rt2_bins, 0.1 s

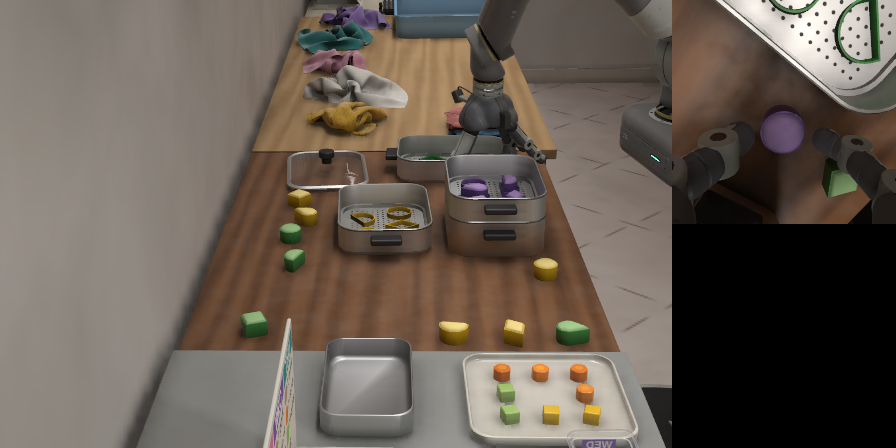R 362 -251 46, -4 -13 -99, -93 -36 8, 46, tips 0 -36 176, 30 123 158, 0 33 178, -30 121 160. Base. Camera 972 1703 788, -14 -91 -39, -99 16 -2

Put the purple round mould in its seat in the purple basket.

0 128 128 126 128 128 128 194 128 130 129 128 128 128 128 126 128 128 128 128 128 128 128
